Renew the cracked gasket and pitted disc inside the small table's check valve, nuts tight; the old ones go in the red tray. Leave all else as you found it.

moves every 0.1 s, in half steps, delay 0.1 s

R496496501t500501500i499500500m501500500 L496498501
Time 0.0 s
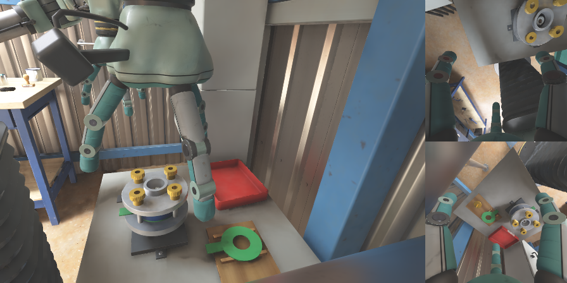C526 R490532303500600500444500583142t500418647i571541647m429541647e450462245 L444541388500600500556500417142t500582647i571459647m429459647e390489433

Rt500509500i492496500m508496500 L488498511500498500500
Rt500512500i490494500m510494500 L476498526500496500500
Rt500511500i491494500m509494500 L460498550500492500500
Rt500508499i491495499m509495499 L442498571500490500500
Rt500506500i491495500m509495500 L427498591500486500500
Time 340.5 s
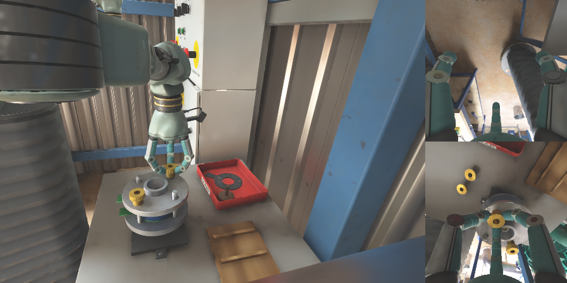C526 R479575367500600500504500400025t500479645i518511645m483511645e464503299 L408533487500600500571500429142t500582647i571459647m429459647e344483516

R498498500500654500500
R498498500500654500500
R498498500500654500500i484492492
R498498500500654500500e503510503
R498498500500654500500
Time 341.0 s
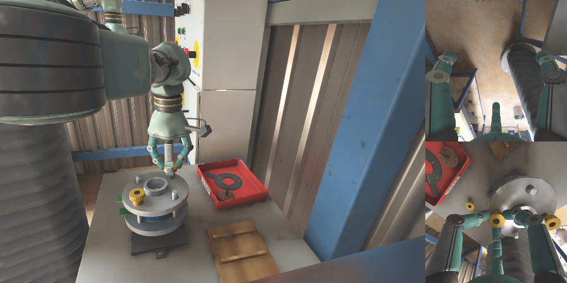C526 R479575367500600500415500448025t500479645i519510645m483511645e464507298 L408533487500600500571500429142t500582647i571459647m429459647e344483516

R498496500500654500500
R498498500500654500500
R498496500500654500500
R498496500500654500500
R496496501500652500500
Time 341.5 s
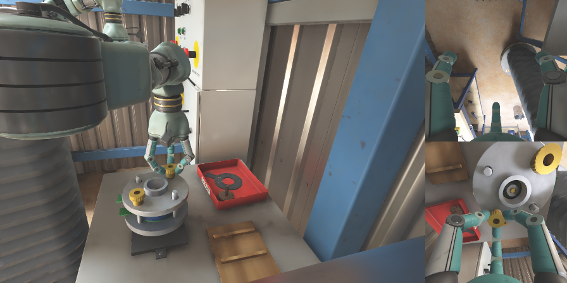C526 R479575367500600500413500549025t500479645i518511645m483511645e464510298 L408533487500600500571500429142t500582647i571459647m429459647e344483517

R496496501500652500500
R496496501500652500500
R496496501500646500500e503514505
R498496500500606500500
R496496501500562500500
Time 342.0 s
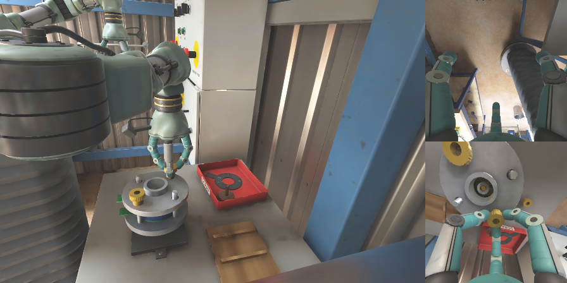C526 R479575367500600500499500600025t500479645i518510645m483511645e464514298 L408533487500600500571500429142t500582647i571459647m429459647e344483517

hold
hold
hold
hold
Rm514491493
Rt500506498i492496497m507495497
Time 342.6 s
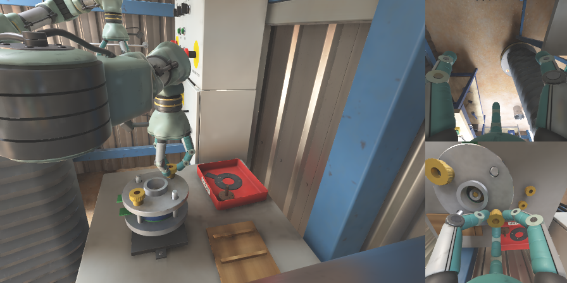C526 R479575367500600500526500596025t500479645i518510645m483511645e464514298 L408533487500600500571500429142t500582647i571459647m429459647e344483517

Rt500501500i500499500m501500500
Rt500499500i501501500m499501500
R498498500t500497500i503501500m498502500
Rt500496499i503502499m498502499
Rt500495500i505503500m495503500
Rt500495501i505503501
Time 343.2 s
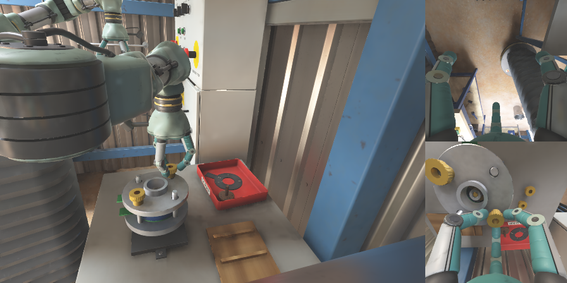C526 R479575367500600500526500597032t500475646i520512645m480512646e464514298 L408533487500600500571500429142t500582647i571459647m429459647e344483517

Rm495502501
Ri503501501
R498498498500498500500t500499500i502501501
R498498498500492500500
R498498498500480500500
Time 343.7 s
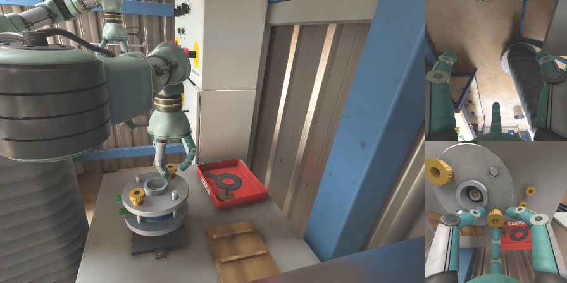C526 R479575367500600500526500597043t500470647i526515646m474515646e464515298 L408533487500600500571500429142t500582647i571459647m429459647e344483517

R498496500500448500500
R496496501500406500500
R496496501500370500500
R498496500500350500500
R498496500500342500500e503478505 Le504500499
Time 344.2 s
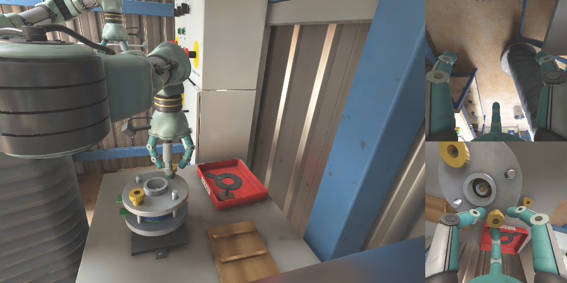C526 R479575367500600500483500599044t500470646i526515647m474515646e464513298 L408533487500600500571500429142t500582647i571459647m429459647e344483517

R498496500500340500500
R498498498500338500500
R498498498500338500500
R498498498500338500500
R498496500502338500500e501476504
